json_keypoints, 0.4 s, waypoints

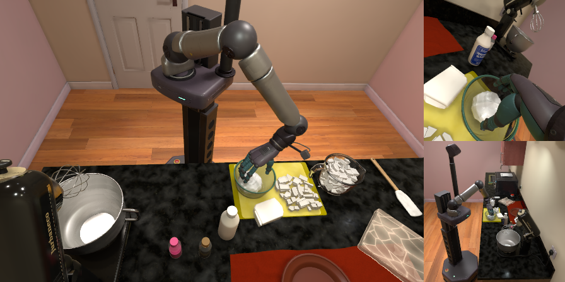R 204 478 88, 11 1 -99, 84 -53 9, 88, tips 15 -5 124, 21 98 126, 4 98 125, -13 99 122, -27 98 106. Camera 735 571 827, -58 -33 -74, -55 83 6
{"arm": {"points": [190.4, 476.5, 207.2, 158.4, 506.2, 83.1, 249.4, 448.9, 92.9], "thumb": [15.0, -4.9, 124.5], "index": [21.4, 98.3, 125.8], "middle": [3.6, 97.8, 124.8], "ring": [-12.5, 98.6, 121.9], "little": [-27.3, 97.6, 105.8]}}

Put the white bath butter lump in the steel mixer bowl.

{"arm": {"points": [191.3, 476.7, 164.0, 159.5, 506.5, 39.9, 250.3, 449.4, 49.6], "thumb": [15.0, -4.8, 124.5], "index": [21.4, 98.5, 125.7], "middle": [3.7, 97.9, 125.5], "ring": [-12.5, 99.2, 122.1], "little": [-27.7, 98.9, 105.5]}}
